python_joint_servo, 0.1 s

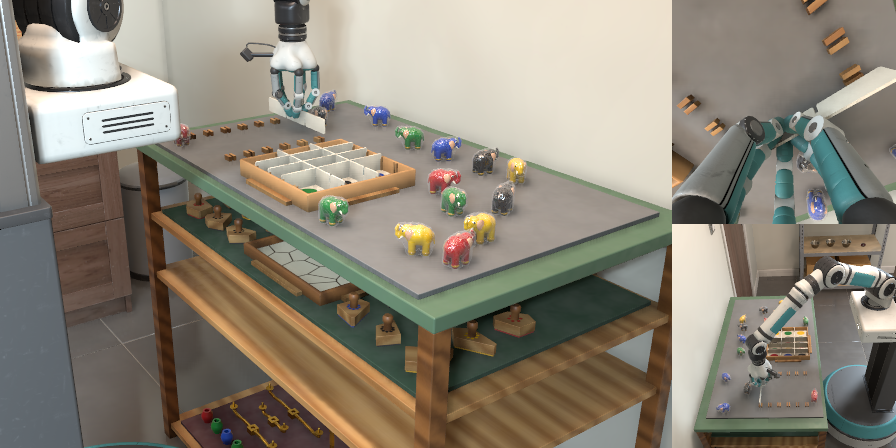R joints -31 56 71 0 53 30, 630 340 61, 0 0 -100, 100 0 0, 9, tips 0 -9 147, 10 -3 148, 7 12 147, -8 12 146, -10 -3 149. Torso joints 679. Base. Camera -309 -1164 522, 53 76 -38, 82 -57 0
arm.servo_j([-0.536, 0.983, 1.239, 0.004, 0.917, 0.530])
arm.gripper.move(0.009)
arm.move_thumb(0.000, -0.009, 0.147)
arm.move_index(0.010, -0.003, 0.148)
arm.move_middle(0.007, 0.012, 0.147)
arm.move_ring(-0.008, 0.012, 0.146)
arm.move_little(-0.010, -0.003, 0.149)
torso.move(0.679)
base.move(0.000, 0.000, 0.000)

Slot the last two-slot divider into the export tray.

arm.servo_j([-0.525, 0.904, 1.304, 0.001, 0.925, 0.468])
arm.gripper.move(0.000)
arm.move_thumb(0.000, -0.004, 0.144)
arm.move_index(0.004, -0.001, 0.144)
arm.move_middle(0.005, 0.007, 0.144)
arm.move_ring(-0.006, 0.008, 0.144)
arm.move_little(0.000, 0.000, 0.144)
